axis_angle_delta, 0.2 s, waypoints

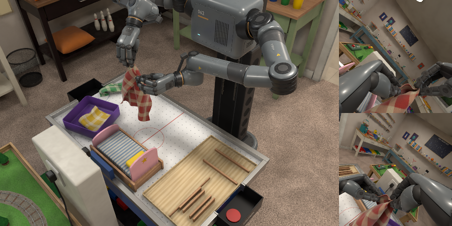R 538 -79 383, 18 7 -98, 92 33 20, 0, tips 15 37 124, 24 52 125, 6 54 127, -13 48 121. L 541 -32 330, 42 -91 0, -91 -42 -1, 0, tips 15 -38 124, 24 -49 125, 6 -49 126, -13 -48 121. Base. Camera 1137 750 1070, -50 -52 -69, -70 72 -4

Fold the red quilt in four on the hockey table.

right position: 0.0 0.0 0.0; gripper: 1.6; thumb: 0.2 -1.2 -0.1; index: 0.1 1.6 0.0; middle: 0.0 1.3 -0.1; ring: -0.2 2.0 0.1
left position: 0.0 0.0 0.0; thumb: 0.5 -2.8 -1.1; index: -0.1 1.5 -0.7; middle: 0.0 0.9 -0.5; ring: 0.0 -0.1 0.0
base: 0.0 0.0 0.0
